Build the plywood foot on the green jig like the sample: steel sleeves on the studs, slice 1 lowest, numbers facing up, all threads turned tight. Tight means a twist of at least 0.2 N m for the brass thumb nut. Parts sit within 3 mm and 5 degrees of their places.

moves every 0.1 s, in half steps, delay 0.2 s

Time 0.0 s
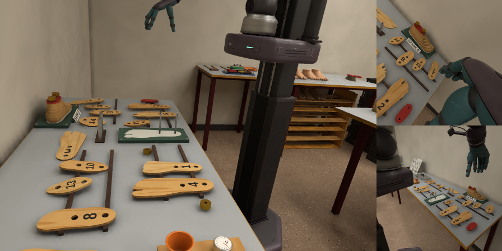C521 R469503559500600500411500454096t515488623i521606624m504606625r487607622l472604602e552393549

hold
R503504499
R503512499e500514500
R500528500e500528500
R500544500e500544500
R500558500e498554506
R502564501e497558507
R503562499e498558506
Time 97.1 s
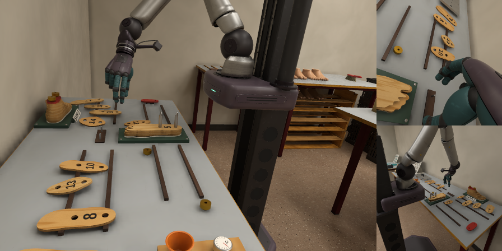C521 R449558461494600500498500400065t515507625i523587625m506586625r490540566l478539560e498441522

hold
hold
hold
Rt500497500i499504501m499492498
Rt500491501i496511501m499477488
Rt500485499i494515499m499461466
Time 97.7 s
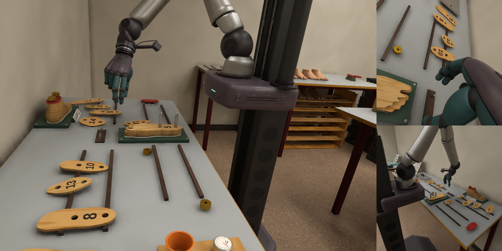C521 R449558461494600500498500400065t515507625i523587625m506586625r490540566l478539560e498441522

Rt500485498i493514497m500468459
Rt500490498m501482464
hold
Ri499501500m501499492
hold
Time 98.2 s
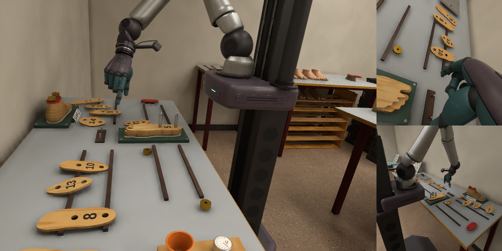C521 R449558461494600500498500400071t515489623i516605624m506544579r490540566l478539560e498441522

Rm500500498
hold
R502500490t500508502i500487502
R503500460t500511501i500484500
R503500422t500512501i500485497
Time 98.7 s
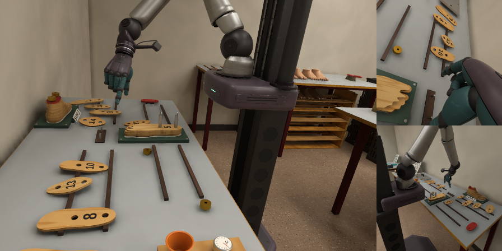C521 R449558460494600500498500400069t515489623i515603625m506544574r490540566l478539560e498442522

R505502382501500498500t500510498i500490491
R506502352t500510493
R508502336t500508495i500498499
R508502329501500498500t500506502i500495498m500500499r500500499l500501499
R510502326t500497503i500500499m500500501r500500501l501500500
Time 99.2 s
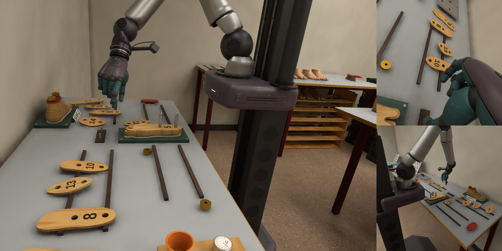C521 R449559438496600501498501400041t515508620i515584618m506544574r490540566l478539560e490443509

R508502325t500500495r500500501
R508502325501500498500t500504495i500500501m500499500r500501500
R507502327t500500496i500502500r500501500
R507502327503498499500t500499499e499530354
R507502327t500499497i500502499e508536353
